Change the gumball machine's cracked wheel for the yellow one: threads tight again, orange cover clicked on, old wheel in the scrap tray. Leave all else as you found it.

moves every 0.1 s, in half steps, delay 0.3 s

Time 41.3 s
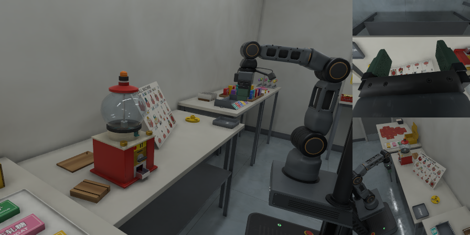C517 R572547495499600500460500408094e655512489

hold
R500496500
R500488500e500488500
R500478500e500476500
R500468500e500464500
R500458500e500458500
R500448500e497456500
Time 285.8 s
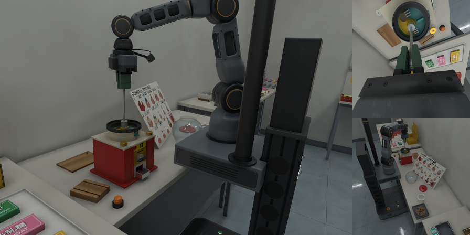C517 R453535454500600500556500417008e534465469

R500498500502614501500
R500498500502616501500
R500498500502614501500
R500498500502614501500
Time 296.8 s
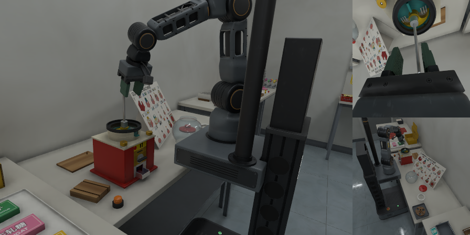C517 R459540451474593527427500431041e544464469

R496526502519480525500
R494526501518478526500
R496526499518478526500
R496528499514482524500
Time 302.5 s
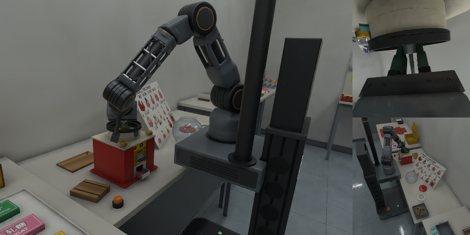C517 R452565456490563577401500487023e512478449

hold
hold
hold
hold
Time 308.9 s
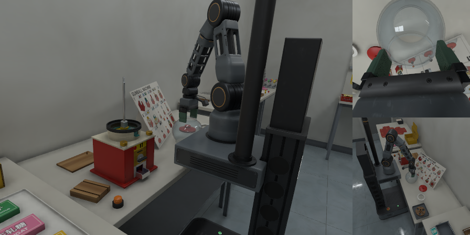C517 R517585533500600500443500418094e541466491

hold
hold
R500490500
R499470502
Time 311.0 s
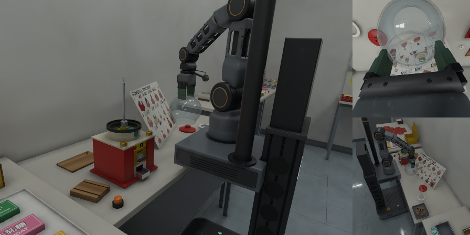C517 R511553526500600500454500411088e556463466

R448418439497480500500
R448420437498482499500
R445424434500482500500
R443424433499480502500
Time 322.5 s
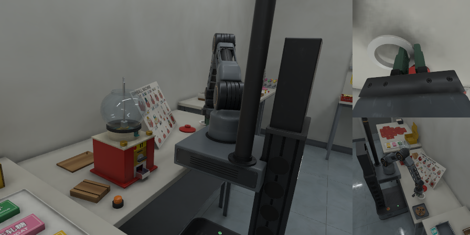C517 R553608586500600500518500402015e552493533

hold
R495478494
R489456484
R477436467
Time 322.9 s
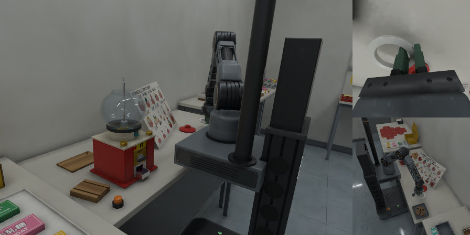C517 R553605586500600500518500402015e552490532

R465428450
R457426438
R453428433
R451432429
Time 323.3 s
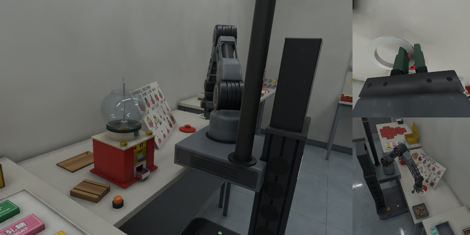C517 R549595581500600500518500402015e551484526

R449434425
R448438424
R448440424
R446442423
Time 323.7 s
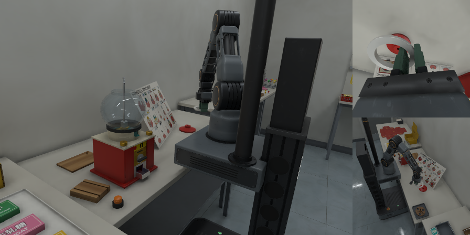C517 R539580566500600501518501402015e547472509

R446442423
R446444423
R445444421
R443446420
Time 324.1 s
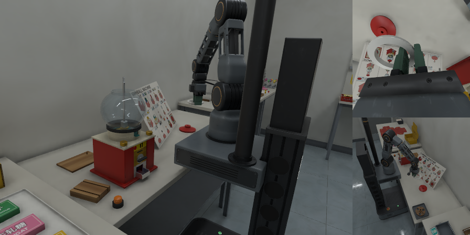C517 R528568550500600501518501402015e547465489

R443448420
R443448420
R443448420500500500500
R441448419
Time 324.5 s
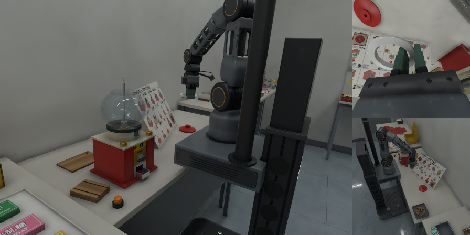C517 R516556533500600501518501402015e552463472

R441450419
R441452419
R441454419
R440452418
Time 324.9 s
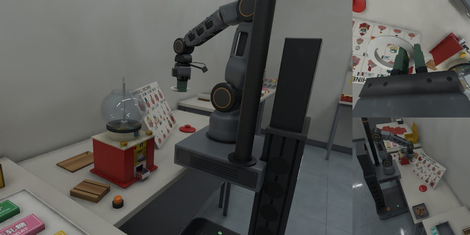C517 R505545516500600501518501402015e561464463

R440454418
R440456415
R438458414
R438458416
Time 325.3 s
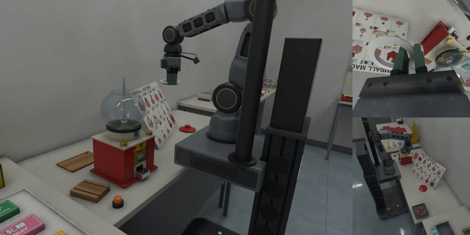C517 R493535499500600501518501402015e567465464

R437460415
R436462412
R438466411
R438468411500500500500
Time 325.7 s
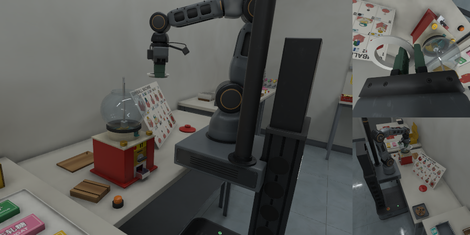C517 R480526481500600500518501402015e564464470

R435472411
R435482411
R438492414
R451510429
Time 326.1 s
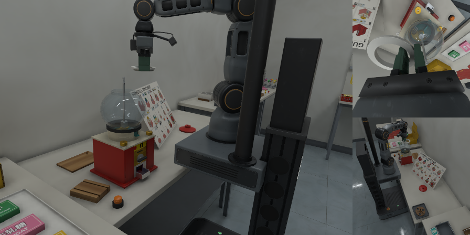C517 R468519463500600501518501402015e553463472

R465532450
R481556475
R492570491
R498564499
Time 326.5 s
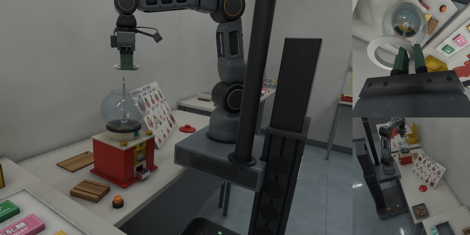C517 R456519447500600501518501402015e539464469

R500550500
R500528500
hold
hold
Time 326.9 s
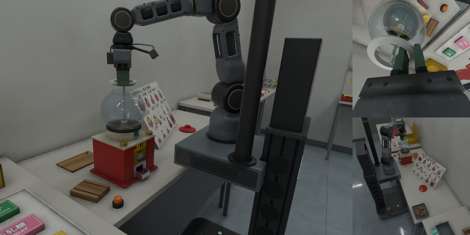C517 R455532444500600500518500402015e534465467

hold
R499500502
R500502503
R500508503
R500512500
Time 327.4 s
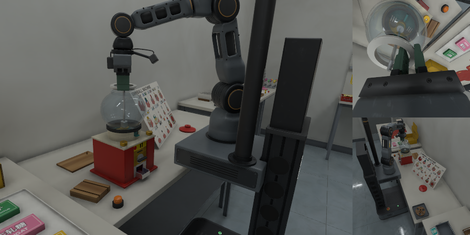C517 R455535444500600500518500402015e534465467

R500516500
R500516500
R500510500
hold
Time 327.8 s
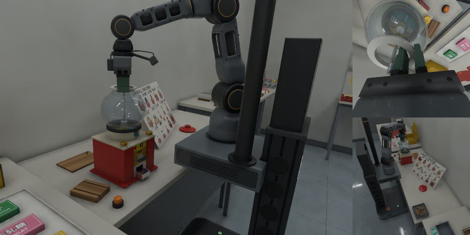C517 R455537445500600500518500402015e533465467

hold
R500496500
R500482500
R500480500
hold
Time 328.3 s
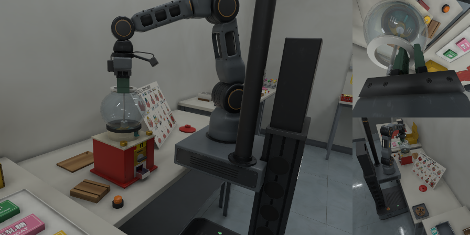C517 R455537445500600500518500402015e533465467

hold
hold
R500502500
R498504499
R498508499
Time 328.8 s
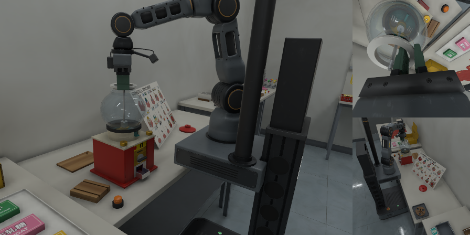C517 R455534445500600500518500402015e534465467

R500512500
R502516501
R502516501
R500510500
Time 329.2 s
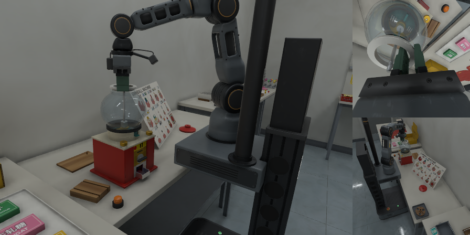C517 R454536444500600500518500402015e533466467

hold
hold
R500502500
R500500500500500500511
hold
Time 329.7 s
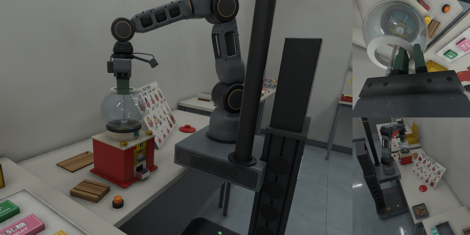C517 R454538445499600500518500402015e533466467

hold
hold
hold
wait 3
R500476500
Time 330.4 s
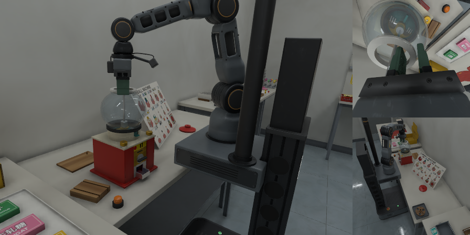C517 R454538445499600500518500402026e533466467

R500450500
R500430500
R500426503500500500524
R506440515
R514462531500502500500
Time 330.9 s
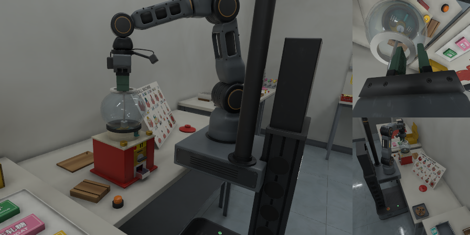C517 R454533445500600500518500402026e534465467

R527488559500508500500
R540508582501512498500
R547522595501514498500
R548528598500516500500
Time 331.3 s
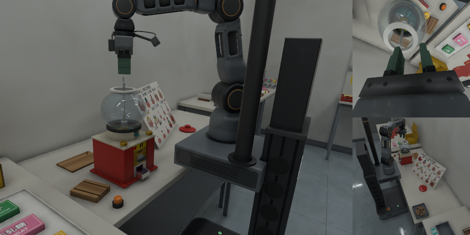C517 R456521448499600500518500402039e538464469

R548534598500516500500
R548538598500516500500
R548542598500516500500
R546544597501516498500
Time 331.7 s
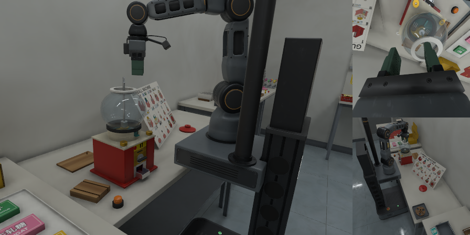C517 R465524466500600500508500400050e549463472

R546544594501514498500
R545546596501514498500
R546548594502516501500
R546550594502516501500
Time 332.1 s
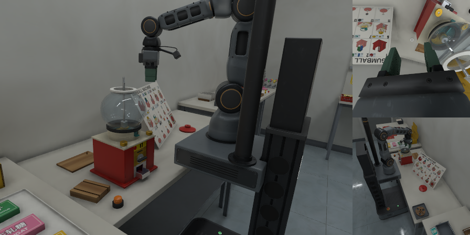C517 R475533487500600499496499400050e556463471

R546550594501516498500
R544550593501516498500
R544552593503516500500
R544554593502516501500
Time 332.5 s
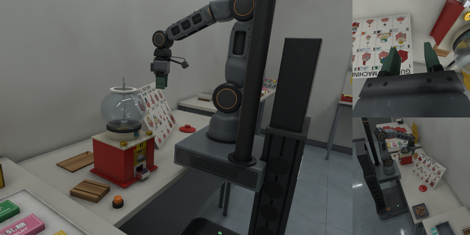C517 R485542506499600499485499401050e555463470

R544556593500516500500
R544556593501516498500
R544558590501514498500
R542558589503514500500
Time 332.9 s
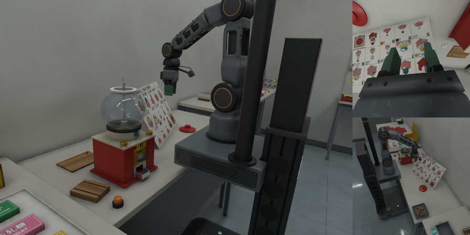C517 R494553526499600500474499403050e548463475

R541560590503516500500
R541562590501516498500
R541566588500516500500
R540568585502516501500
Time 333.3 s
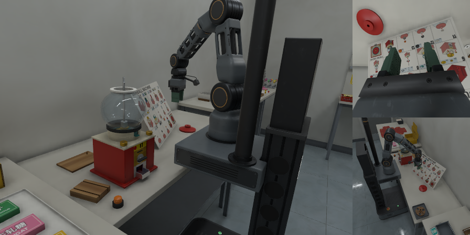C517 R503565545500600499464499407050e541466488

R539570584503516500500
R539574581501514498500
R533578574501512498500
R529580563502510501500
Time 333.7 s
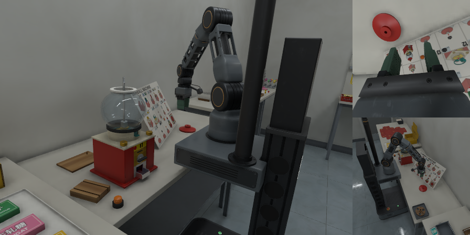C517 R512578563500600499453499412050e537472506

R520568543502506501500
R510552523
R504528508
R500510503
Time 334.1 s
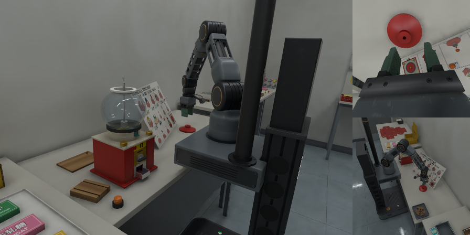C517 R520594578500600499445499416050e536483523

hold
hold
R498518499
R498532499
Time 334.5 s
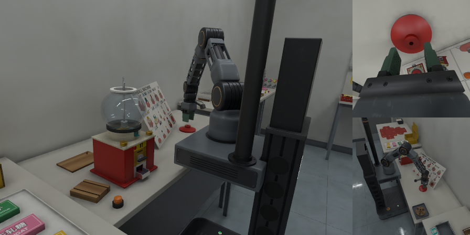C517 R521601581500600500444500417050e536488527

R500538500
R500534500
R500528500
R500522500
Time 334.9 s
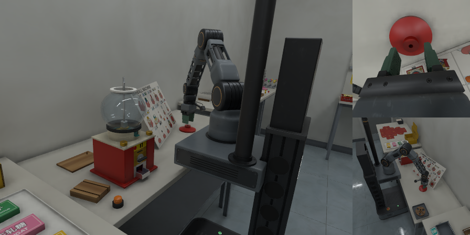C517 R521604581500600500444500417050e536490529

R500512500
hold
hold
R500500500500500500460
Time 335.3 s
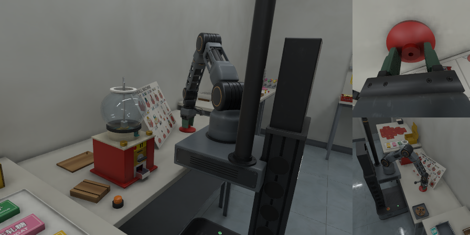C517 R521611581500600500444500417050e535494532

R500500500500500500460
R500500500500500500460
hold
R500500500500500500460
R500500500500500500464
R500496500
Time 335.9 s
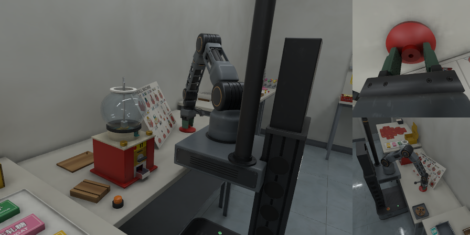C517 R521611581500600500444500417043e535494532

R500480500
R500462500
R499452502
R500454500
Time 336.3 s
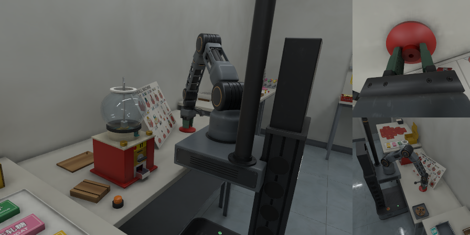C517 R521611581500600500444500417035e535494532

R500472500
hold
hold
hold
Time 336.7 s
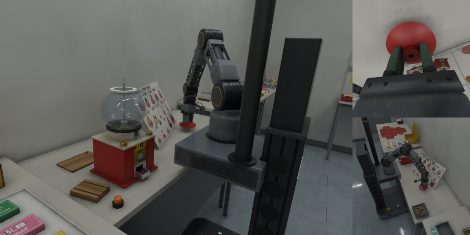C517 R521602581500600500444500417035e536489528

hold
R495476494
R491450483500496500500
R481428465500492500500
R474420449500488500500
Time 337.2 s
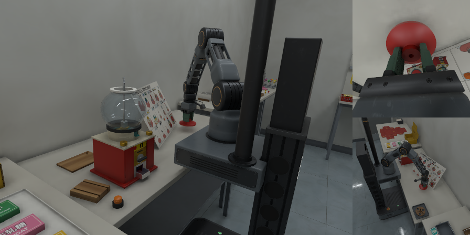C517 R521601581500600500444500417035e536488527

R466416436498486499500
R463418428498484499500
R458422424500484500500
R457426421500484500500
